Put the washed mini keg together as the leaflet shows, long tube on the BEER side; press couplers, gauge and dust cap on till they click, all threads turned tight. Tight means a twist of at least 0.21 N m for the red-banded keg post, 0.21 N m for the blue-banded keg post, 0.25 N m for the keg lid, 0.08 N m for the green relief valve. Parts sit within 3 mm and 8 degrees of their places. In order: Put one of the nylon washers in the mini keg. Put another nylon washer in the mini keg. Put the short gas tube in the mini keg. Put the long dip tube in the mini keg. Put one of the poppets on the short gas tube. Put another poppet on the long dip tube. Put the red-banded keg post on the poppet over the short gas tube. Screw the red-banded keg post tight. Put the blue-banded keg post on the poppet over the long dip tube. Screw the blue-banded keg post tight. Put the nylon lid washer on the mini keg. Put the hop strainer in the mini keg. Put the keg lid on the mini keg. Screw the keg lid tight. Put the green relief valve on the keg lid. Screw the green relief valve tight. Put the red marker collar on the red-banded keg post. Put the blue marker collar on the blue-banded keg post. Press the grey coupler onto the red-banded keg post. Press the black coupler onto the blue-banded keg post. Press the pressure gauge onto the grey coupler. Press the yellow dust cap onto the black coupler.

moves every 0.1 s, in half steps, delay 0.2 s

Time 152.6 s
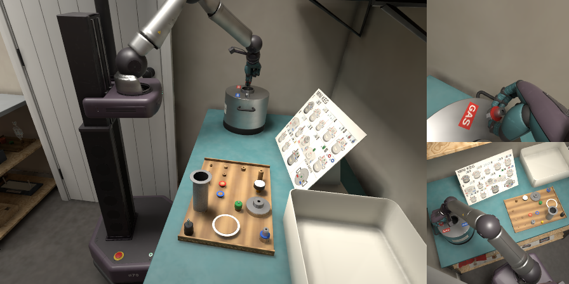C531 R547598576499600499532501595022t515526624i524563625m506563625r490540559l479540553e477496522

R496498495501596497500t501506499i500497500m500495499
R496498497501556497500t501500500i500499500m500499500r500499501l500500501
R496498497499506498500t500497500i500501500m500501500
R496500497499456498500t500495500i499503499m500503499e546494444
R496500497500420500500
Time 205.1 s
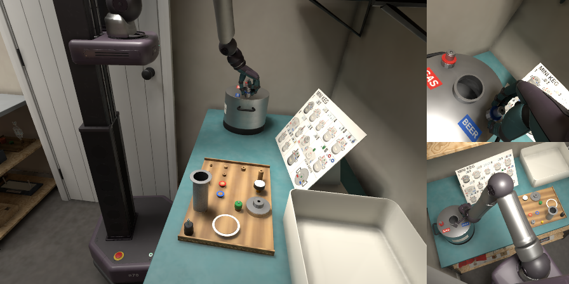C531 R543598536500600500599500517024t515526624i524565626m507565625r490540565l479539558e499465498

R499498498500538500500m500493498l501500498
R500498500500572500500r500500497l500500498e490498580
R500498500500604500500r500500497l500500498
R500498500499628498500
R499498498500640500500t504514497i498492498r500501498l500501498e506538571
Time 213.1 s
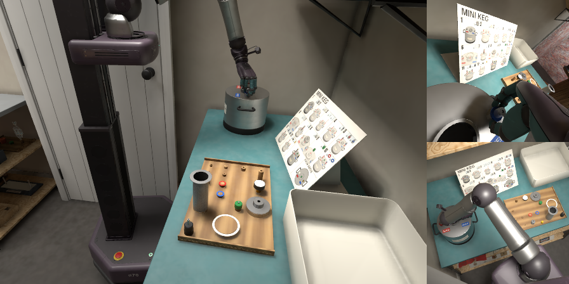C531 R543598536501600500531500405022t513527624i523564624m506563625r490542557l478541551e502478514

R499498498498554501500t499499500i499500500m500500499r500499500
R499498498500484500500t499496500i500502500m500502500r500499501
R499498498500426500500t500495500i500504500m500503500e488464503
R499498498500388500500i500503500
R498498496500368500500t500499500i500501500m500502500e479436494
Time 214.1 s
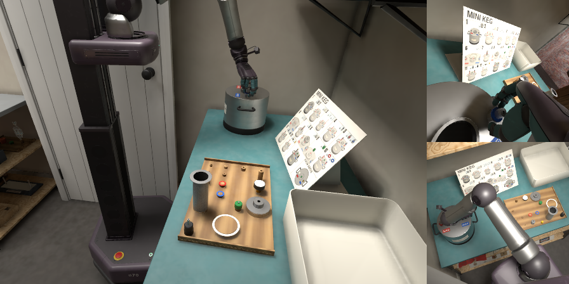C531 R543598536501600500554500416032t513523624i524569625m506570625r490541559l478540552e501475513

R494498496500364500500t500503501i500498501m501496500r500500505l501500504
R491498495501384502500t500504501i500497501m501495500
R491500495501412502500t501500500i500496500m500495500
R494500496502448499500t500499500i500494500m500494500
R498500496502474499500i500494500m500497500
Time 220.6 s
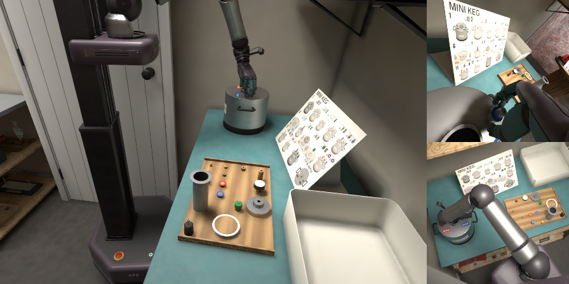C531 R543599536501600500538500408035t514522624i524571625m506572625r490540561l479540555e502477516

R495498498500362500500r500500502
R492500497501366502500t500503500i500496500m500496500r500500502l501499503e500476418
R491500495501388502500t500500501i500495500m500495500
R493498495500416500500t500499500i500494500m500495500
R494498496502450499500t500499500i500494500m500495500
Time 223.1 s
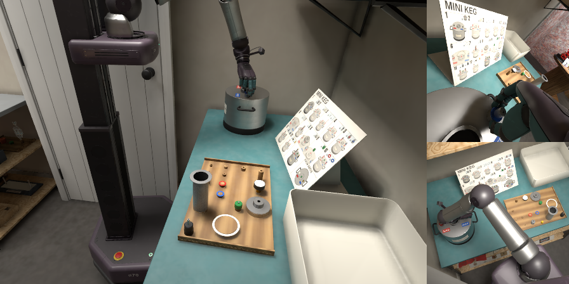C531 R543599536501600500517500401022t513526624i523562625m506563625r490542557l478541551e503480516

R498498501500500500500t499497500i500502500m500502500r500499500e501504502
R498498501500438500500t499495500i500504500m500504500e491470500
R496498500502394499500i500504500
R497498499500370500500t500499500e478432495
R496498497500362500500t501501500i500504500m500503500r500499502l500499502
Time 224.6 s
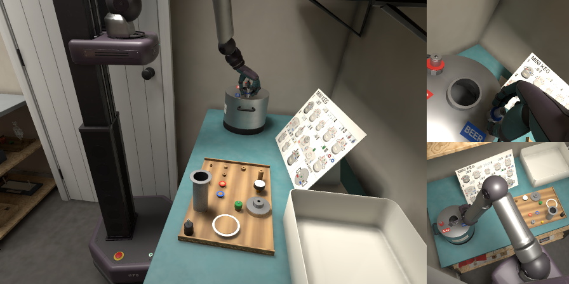C531 R543599536500600500600500502030t515523625i524567625m506567626r490540566l479539559e499466502

Rt500504499i500499499m500499499
Rt501508498i499497499m500498498r500500498l500500499
Rt501513497i499494498m500495497r500500497l500500497
R497498499502504499500t501513497i499493498m500494497l501500497
R499498498500514500500i499493498m500493497r500500497
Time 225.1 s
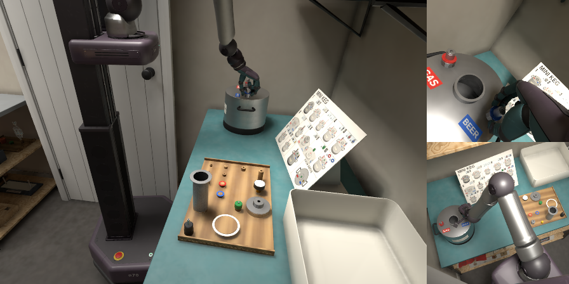C531 R543599536500600500599500517024t515526624i524565625m506564625r490540566l479539559e499467496

R499498498500532500500m500493498r500500497l501501498
R500498500500568500500l500500498
R502498499499602498500r500500497l500500498
R502498499499628498500t502512497l500500498
R499498498499638498500
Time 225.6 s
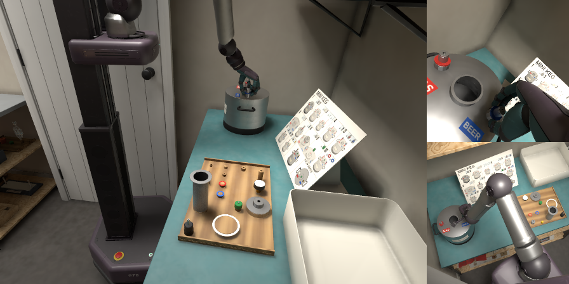C531 R543599536500600501600500502022t515527624i524564625m507563625r490540561l479540555e499466500

R497498499498642501500t503514497i499496499m499496498r500501497l500501498
R497498499498644501500e520562537
R497498499499644503500
R497498499501636502500t503511498i500497500m500497499
R497498499501596502500t501503500i500499500m500498500r500500501
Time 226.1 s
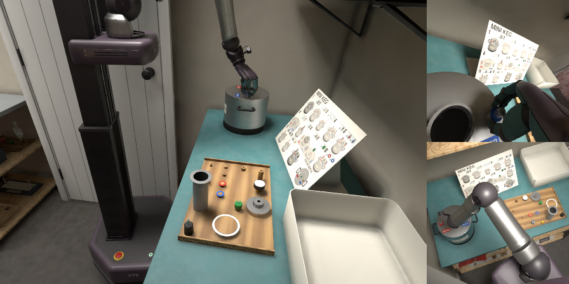C531 R543599536501600500563499422022t513526624i523562625m506563625r490541557l479540552e500473514

R497498499500542500500t500498500i500501500m501500500
R497498499500472500500t500496500i500503500m500502500e496490497
R499498498500418500500t501495499i500503499m500503499
R499498498500382500500t501497500e481446485
R499498498500368500500t500499500
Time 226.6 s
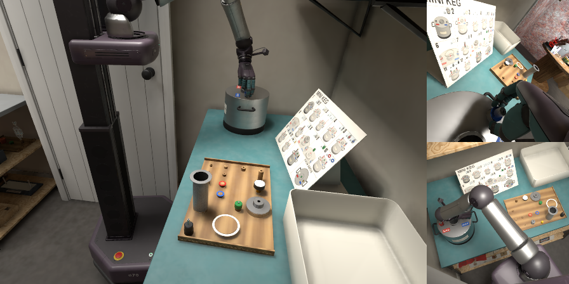C531 R543599536501600500513500401025t513524624i524565625m506565625r490541558l479540552e503480516

R496498497500364500500t500501500i500503500m500503500r500500502l500499502e480442472
R495498498500362500500t501501501i500503501m500503501l500499504
R495498498500362500500i500503501r499501504l500499503e491460444
R492498497500366500500i500497501m501496501r500499507l500500506
R491500495501390502500t501501500
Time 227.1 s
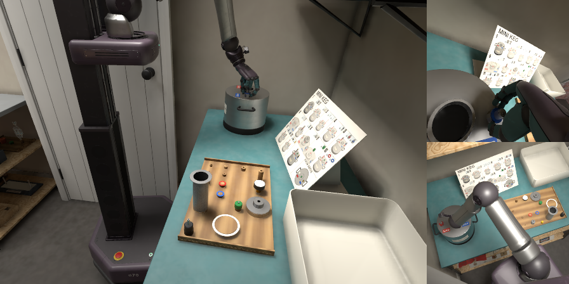C531 R544599536501600500584499445032t514522624i524569625m506569625r490541559l478540554e499469512

R491500495501420502500i500495500m500494500
R494500496502454499500i500494500m500494500
R496498497502478499500i500494500m500494500
Rt500504499i499498499m500498499r500500499
Rt501509498i499497498m500497497r500501498l501500498
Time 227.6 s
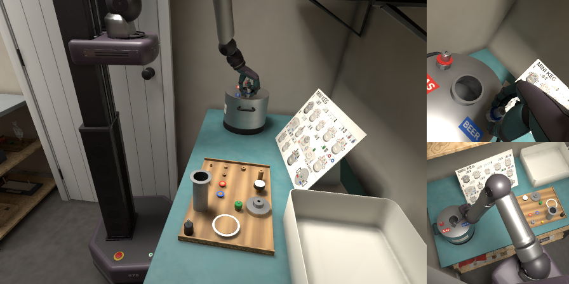C531 R543599536500600500599500512027t515523625i524565626m506564626r490540566l478539560e499466499

Rt501514497i499495497m499495496r500500497
Rt501513497i499492498m499493497r500500497l501500497
R497498499500508500500t502521494i498488496m499488495r500500497
R497498499500520500500t504532488i497482494m500482492r500500497l500500498
R498498501500536500500t504533486i497481493m500482491r500500497l500500498e495496549
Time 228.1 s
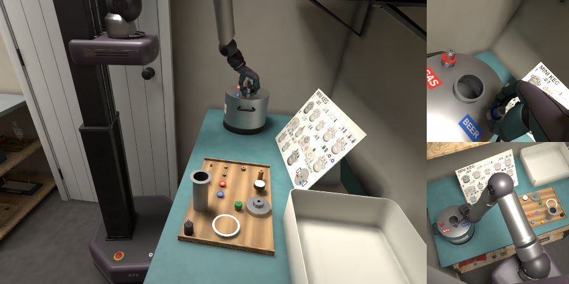C531 R543599536500600500599500516022t515527624i524565625m506564625r491540564l479540558e499466497

R498498501500550500500t504534486i497480493m499481491r499500497l500500498
R496498502500560500500t504534485r499500497l500501498
R498498501500566500500t505534485l500501498
R497498499499568498500r500501498l500501498
R499498498499568498500
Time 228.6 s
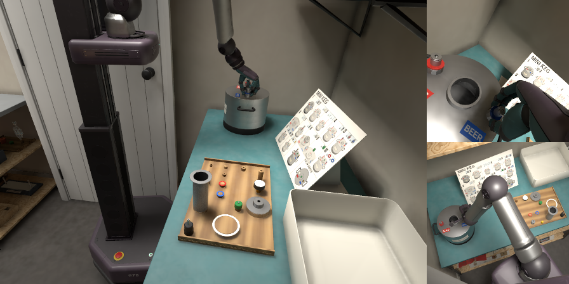C531 R543599536500600501600500493019t514529624i525563625m505563625r490540559l479540554e498466505

R499498498500568500500t506534485l500501498
R497498499500568500500r500501499
R497498499500568500500
R497498499498568501500
R497498499500568500500r500501499
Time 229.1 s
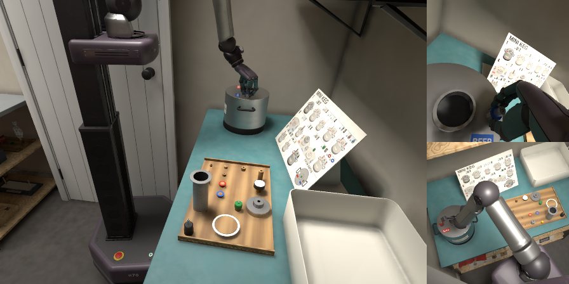C531 R543599536501600501586500449019t514529624i525563625m504562625r490541557l478542552e498468513

R497498499500568500500
R497498499500568500500e514536506
R499498498500568500500
R499498498501568502500
R499498498500568500500
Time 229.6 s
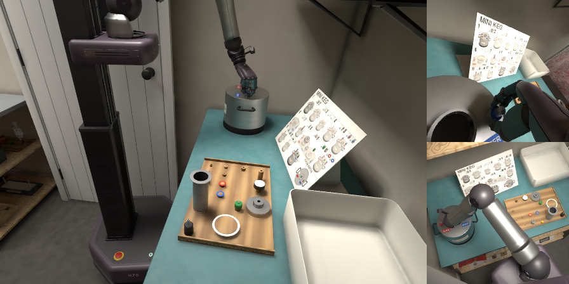C531 R543599536501600500555499416019t514529624i525563625m504563625r490542556l478542551e500473517

R497498499500568500500
R497498499500568500500
R497498499501556502500e514536497
R497498499501536502500t509534485i495481492r499501500
hold
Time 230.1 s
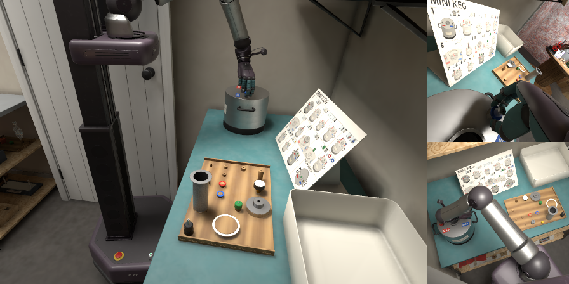C531 R543599537501600500511499401019t511529623i525562625m504563625r490542556l478542551e502480518

Rt511533486i495480492m501480491
hold
Rt512534485m501481491
R500500500500502500500
R500500500500514500500
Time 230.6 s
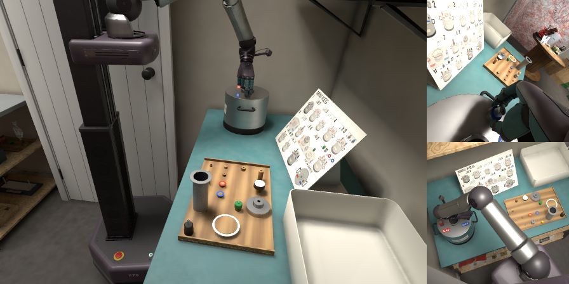C531 R542599536500600499495499400019t511529624i523563625m505563626r489543556l478542551e503483517

R502498499501528497500
R502498499502538499500
R502498499502540499500
R502498499502530499500
Rt514535485
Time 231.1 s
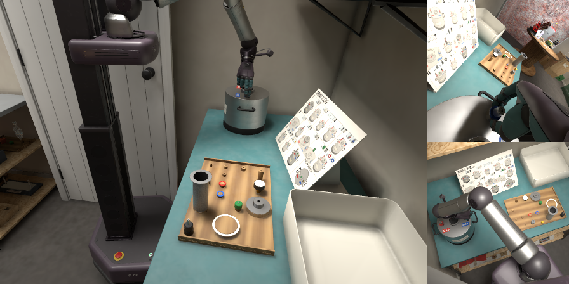C531 R542599536500600499484499401019t511529624i523563625m508563626r489543556l478542551e504485517

hold
R500498500500504500500
Rt515535484
hold
Rt516535484
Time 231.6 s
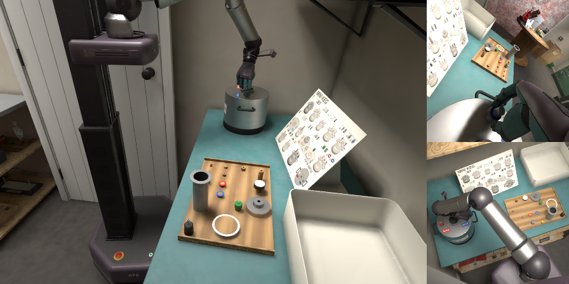C531 R542599536500600499472499404019t510529623i523563625m508563626r489543556l478542551e504486517

R502498499501508497500
R502498499501520497500
R502498499502526499500
R502498499502522499500t516535484m497480490
hold
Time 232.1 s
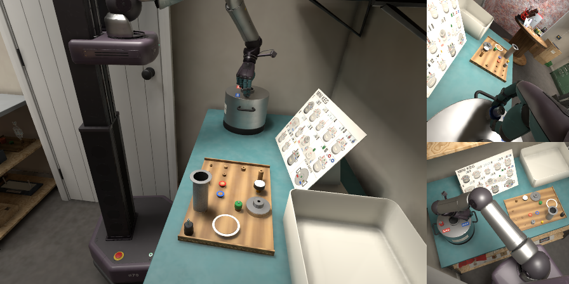C531 R542599536500600499469499405020t511529624i523563625m509563626r489543556l478542551e505487517

hold
Rt517536483
hold
R499498498500500500500
Rt518536483m495479489
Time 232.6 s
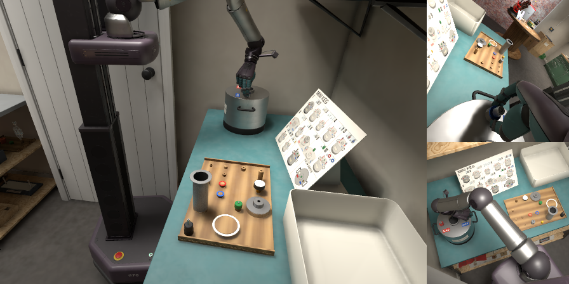C531 R542599536500600499460499408020t512528624i523563625m510563626r489543556l478542551e505488517

hold
Rm498482491
Ri497476490m503494498
hold
Rt510535484m500494498
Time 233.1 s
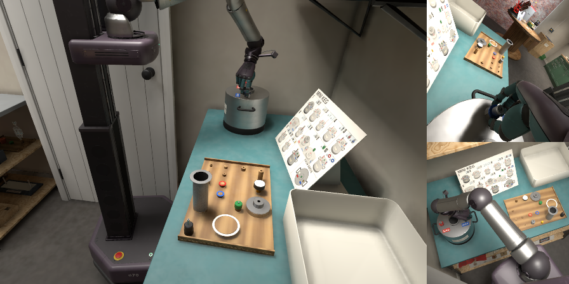C531 R541599537499600499461499408016t516529624i524565626m503554622r489543556l478542551e505488517

Ri495474489
Rt507523491i496482494m500497498
Rt502505499i500496499m500499500
Rt500498500i502502500m500502500
Rt501496500i501503500m500504500
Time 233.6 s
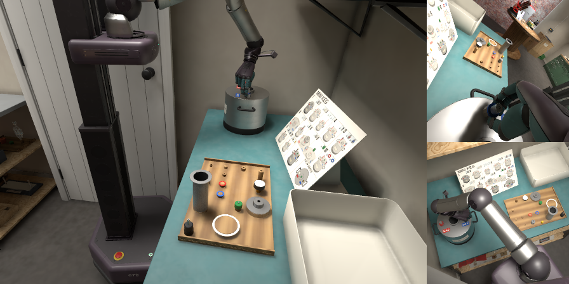C531 R541599537499600499461499408015t519530624i523566626m506554623r489543556l478542551e505488517

Rt501494500i501506500m500510501r500500501l500500501
Rt499493500i500506499m501516502r500499502l501498503
Rt497496500i499502499m501517502r500498506l501497504
Rt497499500r500499504l501497504
Ri499498500m500502501l500499505
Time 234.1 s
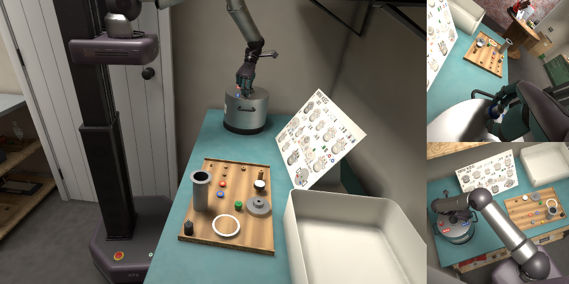C531 R542599537499600499460499408030t518523624i525572626m506564624r490542557l478541552e505488517

Rm500497500r500500502l500501503
Rm500497500l500501503
Rt499501500r500500502l501500502
Rr500500502
Rr500500502
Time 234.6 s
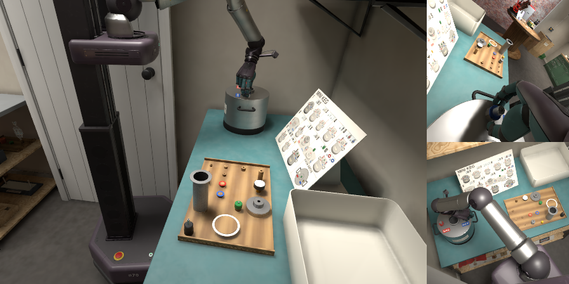C531 R542599536500600499460499408034t516522624i524571625m506571625r490541563l478539559e505488517

hold
R496500497r500499501e495496512
Rr500499501e489490528
Re480482545
Re477482553
Re476486556
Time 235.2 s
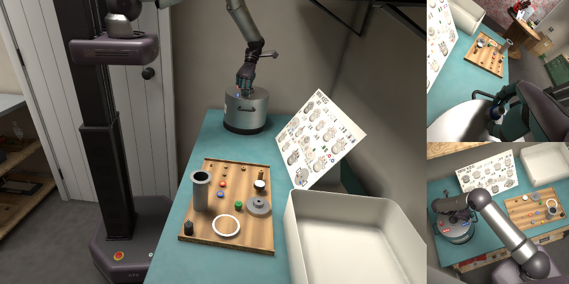C531 R542599536500600499460499408034t515523624i524571625m506571625r490540565l479539560e504487518

Re478490546
R499496498501502497500
hold
hold
R498498496500500500500
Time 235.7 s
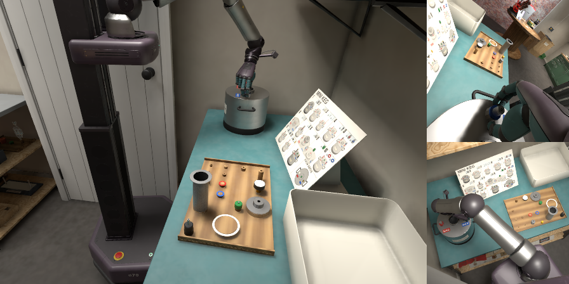C531 R542599537500600499460500408034t515523624i524571625m506571625r490540566l479539560e500484528

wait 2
R501482497
R504462498
R504440498
R502428499
R499430498
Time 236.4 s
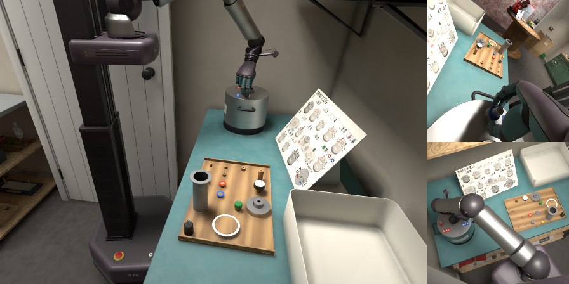C531 R542597537500600499460500408034t515523624i524571625m506571625r490540566l479539560e499483528

R497440499
R496460497
hold
hold
hold
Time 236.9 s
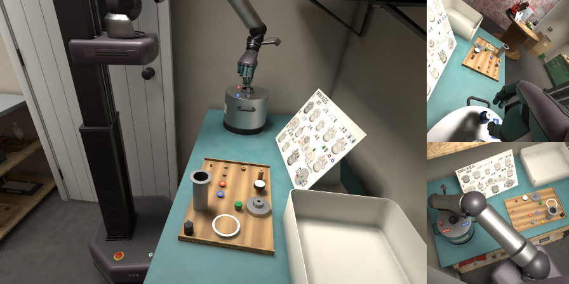C531 R543585537500600500460500408034t515523624i524571625m506571625r490540566l479539560e496474527

hold
R500498496
R505502488502498499500
R516506474504496498500
R531514454505492497500
R544518431509488496500e521506456
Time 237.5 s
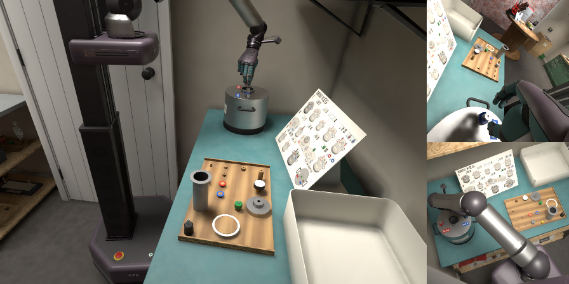C531 R543584536500600500460500408034t515523624i524571625m506571625r490540566l479539560e496474527

R558524409512482497500e523506442
R568528384513478494500e526506425
R575534358514472493500e527508413
R577536335513468491500e525508401
R574536315513462491500e521508389
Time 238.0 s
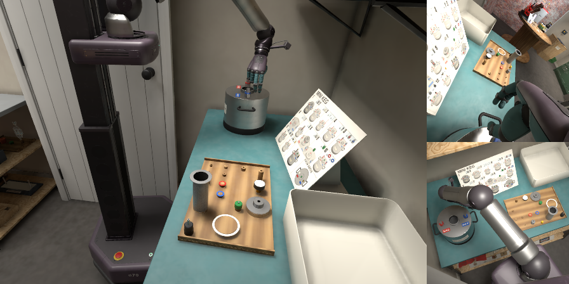C531 R554589521502600506470507405034t515523624i524571625m506571625r490540566l479539560e500474518

R566536294512456492500e514508379
R551536277510450493500e509510369
R536536264505446493500e498510360
R516534256503442492500e489510354
R492532252501440493500e478510350
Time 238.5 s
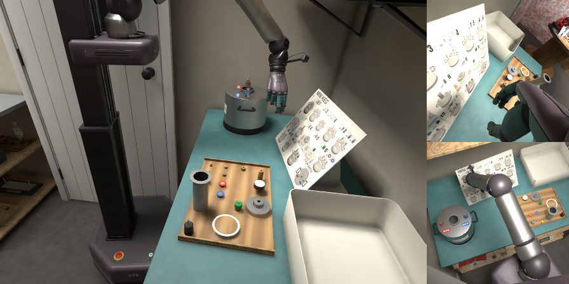C531 R568596483503599516498516401033t515523624i524571625m506571625r490540566l479539560e504476496

R469530255497436495500e466510349
R444528263496434495500
R421528276493434495500
R402526292491434495500
R387524310489436496500
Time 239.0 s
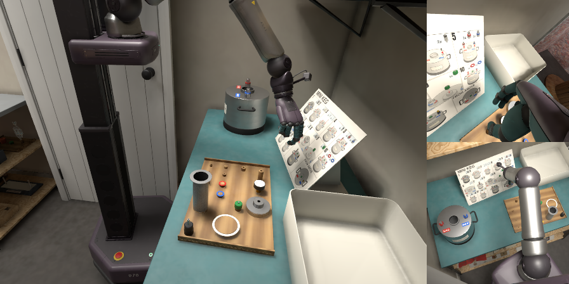C531 R565603435499599517539516409033t515523624i524571625m506571625r490540566l479539560e500478466

R377522331489438496500
R371518354489442496500
R369516377490446494500
R373512400490452494500e421508421
R378512419490456494500e428508435
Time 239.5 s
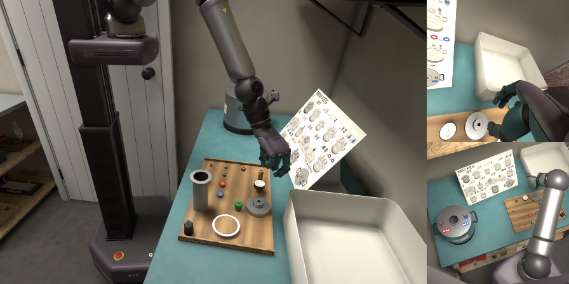C531 R543608399496600509574509433033t515523624i524571625m506571625r490540566l479539560e485480440

R389508436490462494500e429506441
R403506452493468495500e436506451
R419504466495474494500e445506460
R438504477496480495500e457504472
R457502485e471504481
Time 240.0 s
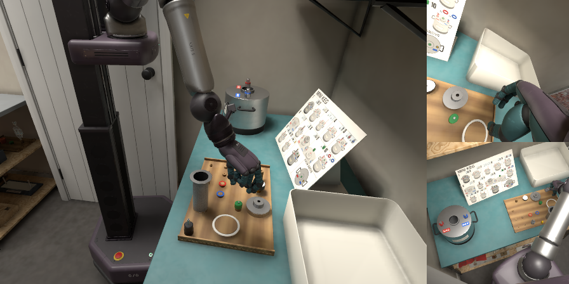C531 R521610383498600502590502456033t515523624i524571625m506571625r490540566l479539560e470481427

R476500492497494499500
hold
R494498501500498500500
hold
hold
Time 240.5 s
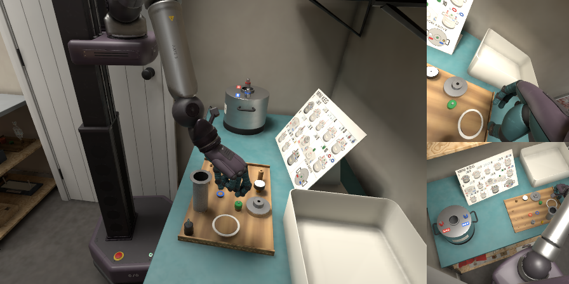C531 R514610381500600500593500463033t515523624i524571625m506571625r490540566l479539560e465481423

R499498503
hold
Rt500497500i500503500m500503500
R499516503500498500500t500485500i500515500m500515500
R499540503500496500500t500473500i500527500m500526500
R499572503499492498500t500475500i500524500m500525500
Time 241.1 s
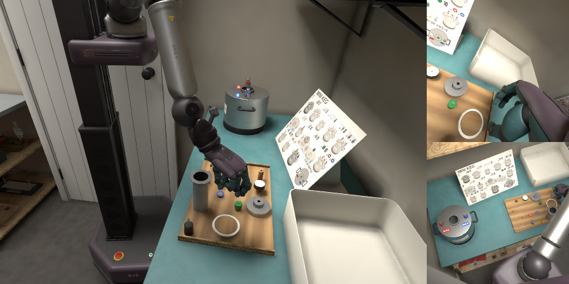C531 R514610381500600500593500464037t515521624i524573625m506573625r490540566l479539560e465481423

R499600503499488498500t500483500i500515499
R497614504499486498500
R498618505499486498500i500502500
R498602505498488501500
R499580503
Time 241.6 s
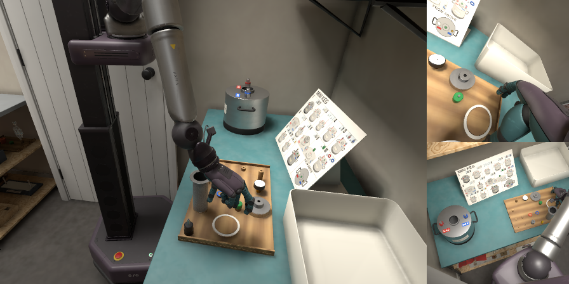C531 R514627381500600500595500470093t515492624i524600625m506600625r490540566l479539560e466494420

R499550503498494501500
R498526501
hold
R498500501499500498500
hold
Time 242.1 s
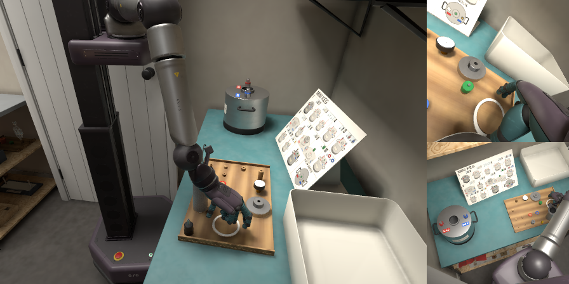C531 R515640381500600500597500475094t515492624i524601625m506601625r490540566l479539560e468510419

hold
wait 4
R497498504
hold
hold
hold
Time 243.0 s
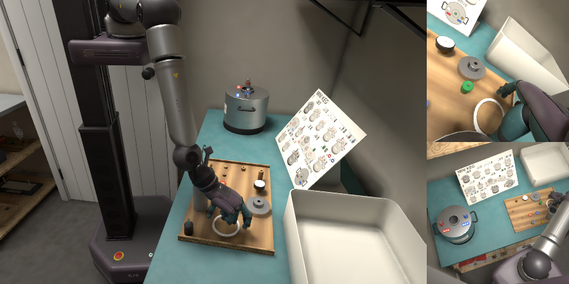C531 R515640381500600500597500475094t515492624i524601625m506601625r490540566l479539560e467510419

R498510501e494514496
R496524500
R496532500
R496530500
R498518501
